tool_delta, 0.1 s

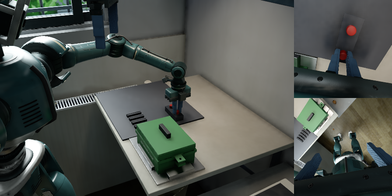R -94 187 630, 0 100 0, -13 0 -99, 110. L 137 687 1085, 0 100 0, 89 0 45, 16. Base. Camera 1597, 0 49 87, 100 1 0

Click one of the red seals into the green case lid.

L500500493500500500484 B500500500
